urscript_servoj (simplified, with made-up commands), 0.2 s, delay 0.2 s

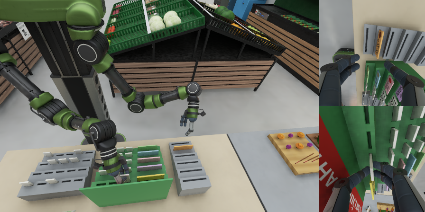R joints -56 43 69 -31 -71 -123, 530 351 1053, 14 27 -95, -99 -3 -15, 2, tips 0 -10 144, 12 9 146, -12 9 146. L joints 80 24 97 54 -107 129, 279 681 1017, 17 -17 -97, 99 5 17, 56, tips 0 37 145, 12 -36 147, -12 -35 146. Torso joints 671. Base. Camera 763 442 1730, -68 11 -72, 10 99 5
right: servoj([-0.9701, 0.7483, 1.2061, -0.5361, -1.2425, -2.1381])
right: rq_move(251)
right: set_thumb([0.000, -0.010, 0.144])
right: set_index([0.012, 0.009, 0.146])
right: set_middle([-0.012, 0.009, 0.146])
left: servoj([1.3922, 0.4130, 1.6864, 0.9360, -1.8625, 2.2464])
left: rq_move(143)
left: set_thumb([0.000, 0.037, 0.145])
left: set_index([0.012, -0.036, 0.147])
left: set_middle([-0.012, -0.035, 0.146])
set_torso([0.671])
set_base([0.000, 0.000, 0.0000])

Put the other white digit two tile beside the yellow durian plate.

right: servoj([-1.0124, 0.7048, 1.1987, -0.7340, -1.1848, -1.9868])
right: rq_move(255)
right: set_thumb([0.000, -0.005, 0.142])
right: set_index([0.012, 0.002, 0.143])
right: set_middle([-0.012, 0.002, 0.144])
left: rq_move(142)
left: set_middle([-0.012, -0.036, 0.146])
set_base([0.000, 0.000, -0.0002])
